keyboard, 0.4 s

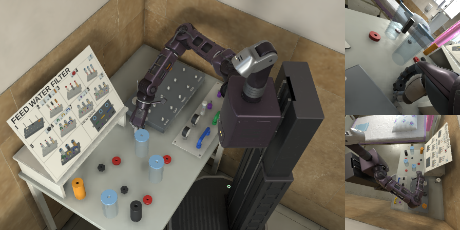R -37 1465 1003, 0 100 0, -36 0 -93, 24, tips 14 20 104, 20 56 105, 5 56 105, -9 36 47, -18 35 43. Base. Camera 1475, 5 80 60, 100 -7 0

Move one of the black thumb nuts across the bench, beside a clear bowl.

> z7 thumb -2 -20 4 index 2 14 3 middle 0 9 1
